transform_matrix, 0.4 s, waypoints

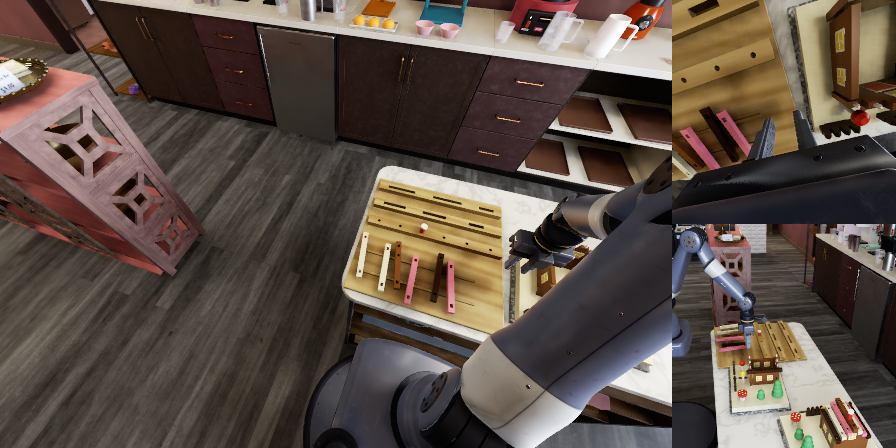R 463 -145 120, 0 0 -100, 4 -100 0, 29. Base. Camera 8 179 752, 53 21 -82, 37 -93 0
matrix: 0.999 0.041 0.002 0.463 0.041 -0.999 -0.004 -0.145 0.002 0.004 -1.000 0.120; gripper: 0.029
base: 0.000 0.000 0.000

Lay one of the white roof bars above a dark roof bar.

matrix: 0.997 0.079 0.000 0.427 0.079 -0.997 0.001 0.003 0.001 -0.001 -1.000 0.100
